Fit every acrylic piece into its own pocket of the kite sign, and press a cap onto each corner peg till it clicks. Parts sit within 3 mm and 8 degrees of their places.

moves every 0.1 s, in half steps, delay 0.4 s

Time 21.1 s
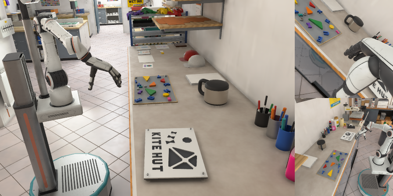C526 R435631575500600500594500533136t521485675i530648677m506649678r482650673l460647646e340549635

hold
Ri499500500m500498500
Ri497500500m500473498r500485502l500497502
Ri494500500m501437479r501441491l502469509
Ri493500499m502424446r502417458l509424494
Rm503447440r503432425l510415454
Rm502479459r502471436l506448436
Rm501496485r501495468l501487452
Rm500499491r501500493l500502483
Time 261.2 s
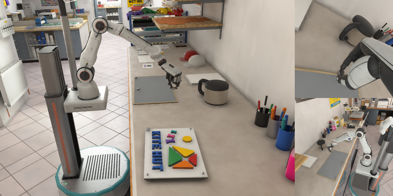C526 R547672654500600501595501467006t521547677i522586679m509563593r486559583l469558575e425556654

R509498366498508500500
R509496366496506498500
R509498366496506498500
R509496366498506498500
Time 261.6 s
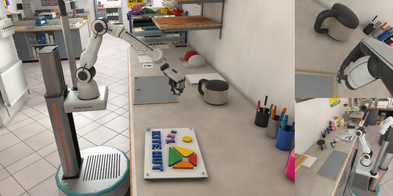C526 R550672625500600501593501464006t521547677i522586679m509563593r486559583l469558575e427557646

R509496364498508498500
R507498366498508498500t502506499
R507498366498506498500
R509498364498506498500
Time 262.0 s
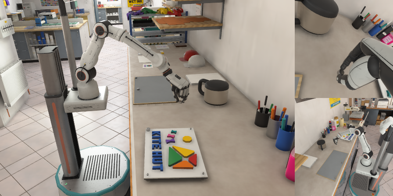C526 R552672596500600501591501459006t521547677i522586679m509563593r486559583l469558575e432560636

R509498368498506498500
R509502374498506500500
R509504382498506498500
R508508402496506498500
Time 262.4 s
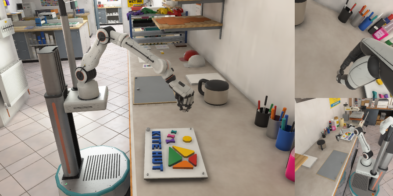C526 R554672567500600501589501455006t522547677i522586679m509563593r486559583l469558575e438567624

R504510428
R503510454
R501508476498502498500
hold
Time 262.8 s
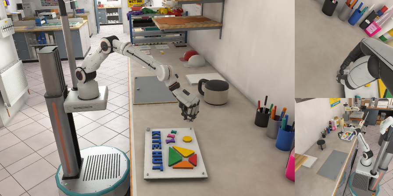C526 R556674540500600501588501452006t522547677i522586679m509563593r486559583l469558575e444579611

R500498502
hold
hold
R498498502
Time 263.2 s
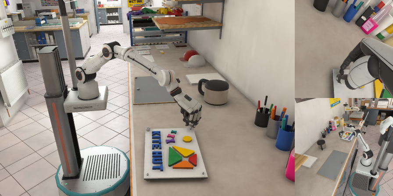C526 R557676530500600501587501450006t522547677i522586679m509563593r486559583l469558575e447587605

hold
R498498504t500506498
R498498506
hold
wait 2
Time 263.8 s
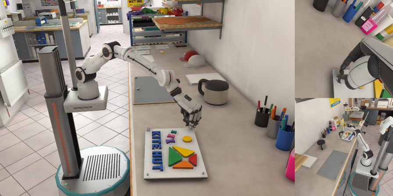C526 R557676530500600500587500450006t522547677i522586679m509563593r486559583l469558575e447587605

hold
R500498500498500498500
R500500500
hold
R498502502
R498504502
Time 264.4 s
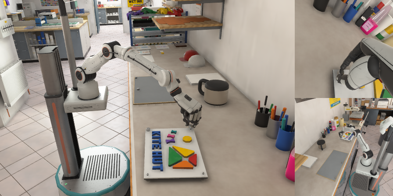C526 R557676531500600500587500450006t522547677i522586679m509563593r486559583l469558575e447586605

R498506502
R498506502
R496506502
R498504502
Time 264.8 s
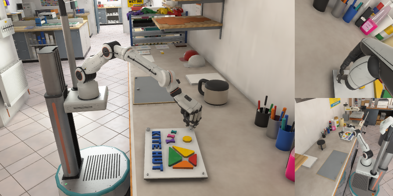C526 R558677531501600499587499450006t522547677i522586679m509563593r486559583l469558575e447586605

R498502502
hold
hold
R498496502t500505499i501495498
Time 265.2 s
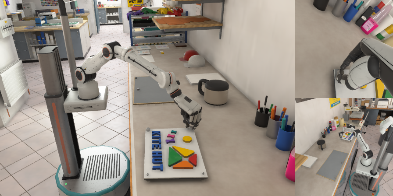C526 R558679531501600499587499450006t522547677i522586679m509563593r486559583l469558575e447587605

Rt500502500i500498500
R498494500t500499500i500501500l500500501
R498492502t500499500i500501500l500500501
R496484502t500498500i500502500l501500500
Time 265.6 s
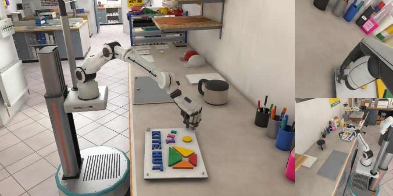C526 R558679531501600499587499450006t522547677i522586678m509563593r486559583l469558575e447587605

R490478506t500498500i499503500l501500499
R474478517t500495500i499506500m500500503r500499502l501499502
R461482527t500490500i499510500r500498506l501498505
R463490525t500490500i499510500m500497506r500498506l501498505
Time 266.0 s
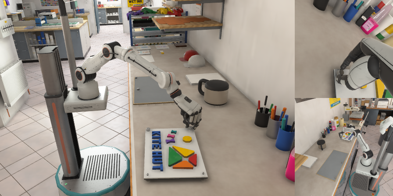C526 R558679531501600499587499450008t522546677i522587679m509563593r486560583l469558576e447587605

R476502515i500506500m499498506r500499506l501499505
R488512506m499498506r500500503
R494514502m500500503r500500503l500500503
R498520502m500500503r500500503
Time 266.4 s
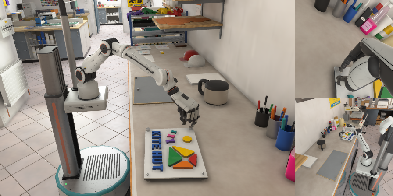C526 R553675534501600499587498450017t521540677i522593679m510563595r486558586l469557578e443580608

R498530502m500501503
R496530504i499501500
R494526506m500501502
R492508504m500501501
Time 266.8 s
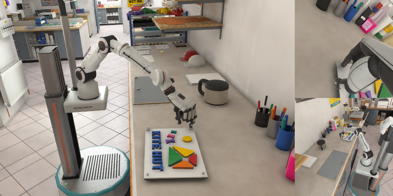C526 R550676535502600499587498450025t521534677i522599678m509560602r486557592l470556583e441578609

R494490504i499503501
R496486502
hold
Ri500499500
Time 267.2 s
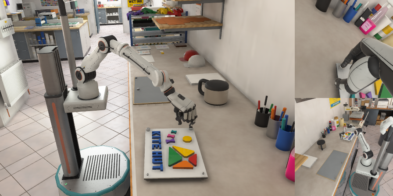C526 R551677535503600498587496450024t521533677i522597677m509561604r486557594l469556584e441578609

hold
R496496504
R490490516
R483486532
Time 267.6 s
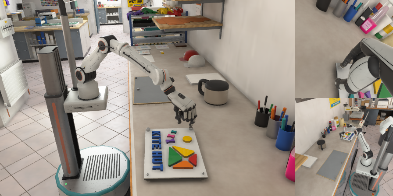C526 R550676535501600499587498450026t521533677i521600678m509562605r486557594l469556584e441578609

R469484563500502500500
R456486591500504500500
R446490611500504500500
R445494619502504502500
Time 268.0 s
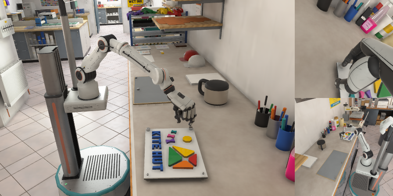C526 R549675537501600499587499450026t521533677i521600678m509562605r486557594l469556584e441577610

R443498621502504502500
R441498623502504502500
R439498625
R441500623502504504500
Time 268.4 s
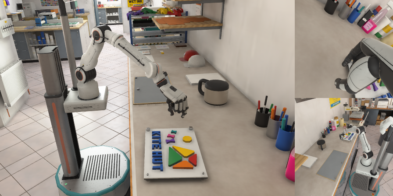C526 R541672554502600498586497448026t521533677i521600678m509562605r486557594l469556584e432565621

R443500621502504504500
R443500621502504504500
R443502621504504504500
R443502623504504504500
